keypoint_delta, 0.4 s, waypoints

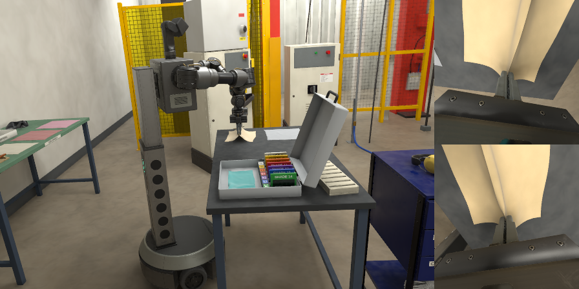R 108 607 2094, 0 100 0, 99 0 -11, 2. L 129 607 2299, 0 100 0, -99 0 11, 2. Base. Camera 662, -2 31 95, 100 6 0

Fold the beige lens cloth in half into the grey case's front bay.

R500457501496501499505501498 L501457500503500499494500500 B500500500
